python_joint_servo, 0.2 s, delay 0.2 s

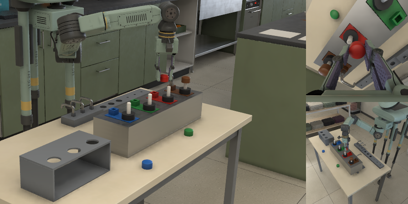R joints 51 115 -78 94 -64 99 97, 714 8 217, -1 0 -100, -75 -66 1, 34. Torso joints 597. Base. Camera 1715 -1606 753, -51 79 -32, 83 56 5
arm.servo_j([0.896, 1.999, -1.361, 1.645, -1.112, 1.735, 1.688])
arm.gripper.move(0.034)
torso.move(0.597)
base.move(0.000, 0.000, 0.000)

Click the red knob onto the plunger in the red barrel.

arm.servo_j([0.843, 1.979, -1.391, 1.609, -1.156, 1.722, 1.601])
arm.gripper.move(0.000)
